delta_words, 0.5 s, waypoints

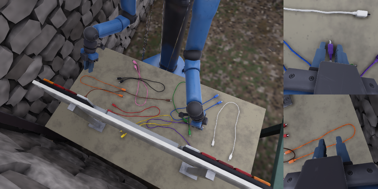R -371 887 531, -31 85 -43, -81 0 59, 26. L 293 1010 204, 36 92 -18, -44 0 -90, 26. Base. Camera 1042, -5 93 37, 100 5 0

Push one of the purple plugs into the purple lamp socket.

R right 0 L left 1 up 37 near 1 tipaway 0 B500500500
